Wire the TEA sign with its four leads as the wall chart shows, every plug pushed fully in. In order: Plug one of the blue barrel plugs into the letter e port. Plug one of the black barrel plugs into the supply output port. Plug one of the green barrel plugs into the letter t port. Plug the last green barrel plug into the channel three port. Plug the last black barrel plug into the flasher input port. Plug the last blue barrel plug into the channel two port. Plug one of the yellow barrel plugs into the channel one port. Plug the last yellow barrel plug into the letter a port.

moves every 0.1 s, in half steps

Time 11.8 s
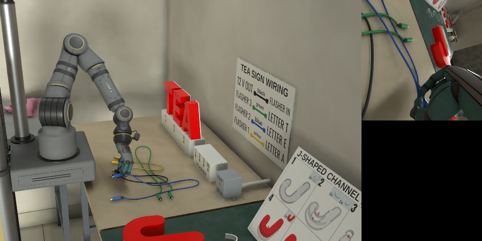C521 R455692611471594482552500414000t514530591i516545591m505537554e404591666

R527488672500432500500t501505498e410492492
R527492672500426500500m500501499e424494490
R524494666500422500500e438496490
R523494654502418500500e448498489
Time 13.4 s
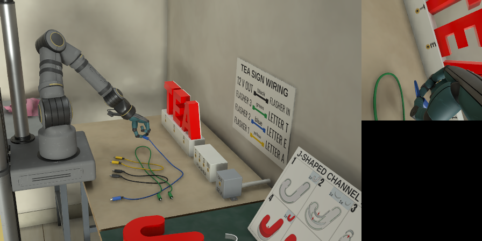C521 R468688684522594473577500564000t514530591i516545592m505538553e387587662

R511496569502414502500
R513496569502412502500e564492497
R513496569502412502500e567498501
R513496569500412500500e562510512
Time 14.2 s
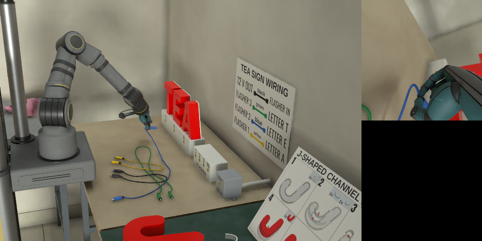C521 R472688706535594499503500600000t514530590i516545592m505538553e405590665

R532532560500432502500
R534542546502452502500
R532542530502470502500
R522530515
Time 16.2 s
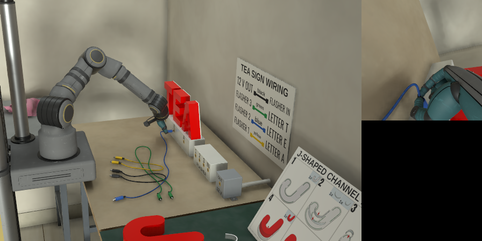C521 R489696715537592511471500596000t514530590i516545592m505537556e421605672

hold
hold
Rt501504499
Rt501505499i501496499
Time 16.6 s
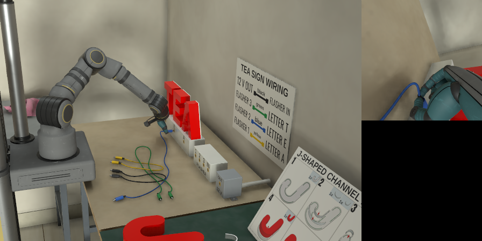C521 R490696716537592511471500596000t515530590i516545591m505537556e421605672

Ri501496498m500500499
Rt501506498i501495498m500501498
R508498499t500506498
R501498496m500501498
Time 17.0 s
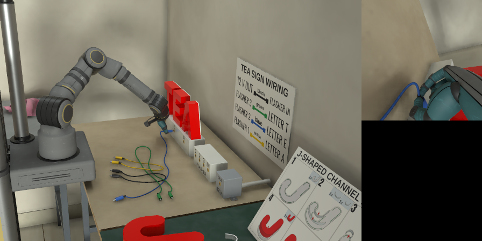C521 R490696716537592511471500596000t515530590i517545591m505538554e421605672

R493500493
R489500491e486494502
R485500492
Rt501504499i500496498
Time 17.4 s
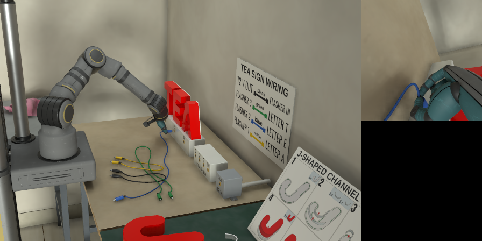C521 R489696715538592511472500596000t514530590i516545592m505538553e420604672

Rt501503499i500497498m500499501
Rm500499502
Rm500499503
hold
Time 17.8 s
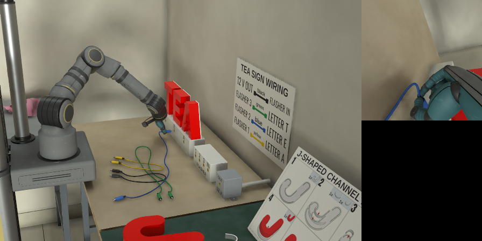C521 R488696715538592511472500596000t514530590i516545592m505537555e419604672

hold
hold
hold
hold
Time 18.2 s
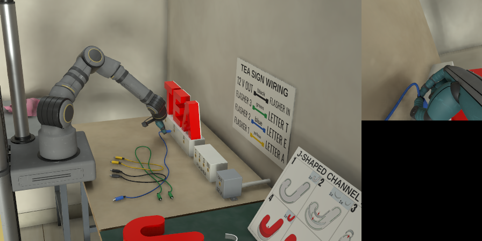C521 R488696714538592511472500596000t514530590i516545592m505537556e419604672

R502500500500504498500
R506500499500508498500
R510500503501510496500
R515498504501510496500
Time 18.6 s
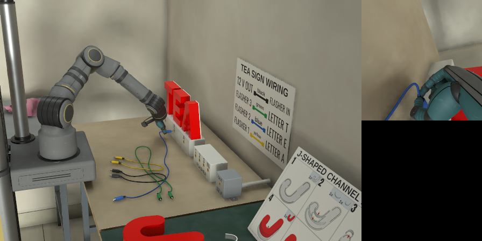C521 R488696715539592510474500597000t514530590i516545592m505537556e419604672

R517498506501508496500
R517498506
R512500502
hold
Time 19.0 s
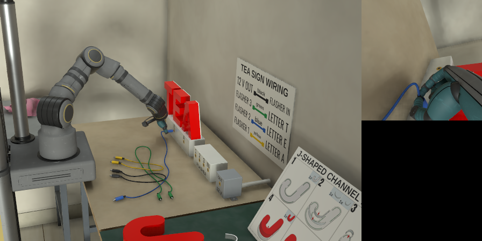C521 R490696716541591509478500597000t515530590i516545592m505537556e419605673

hold
Rt500504498
Rt500505498i500496498
Ri501495498m500500499
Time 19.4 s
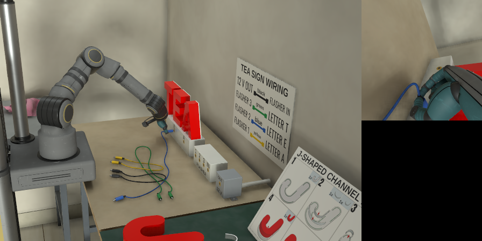C521 R490696716541591509478500597000t515530590i516545592m505537556e419605673

R506498499m500501498
R510498501500498500500m500500498
R514498502500494500500m500501498
R517500504500492500500
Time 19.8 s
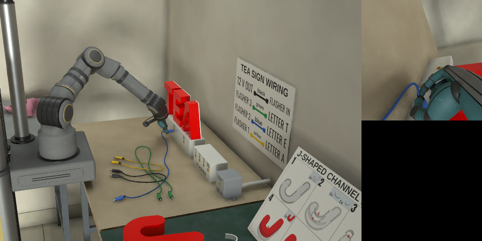C521 R491696716541591509476501597000t515530590i516545592m505538554e419605673

R519500504500490500500
R521498505502492500500
R521498503502492500500
hold
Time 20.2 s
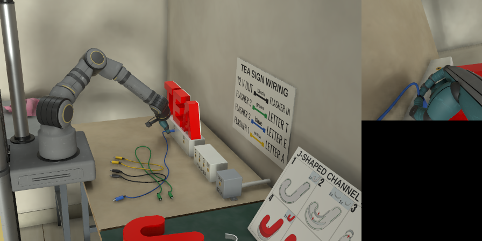C521 R492696716540591512472500596000t516530590i516545591m505538553e421606673

hold
hold
hold
R510500501
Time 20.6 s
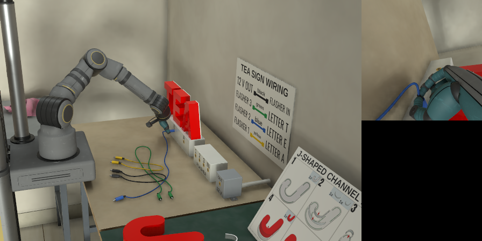C521 R492696716540591512471500596000t516530590i516545591m505538553e422607673

R506500499t500503499i500499499m500499501
R502500500t499498500i499505500m500500505
R498498498t499494501i498510500m500498507
R494496499t499493501i498510500m500499507
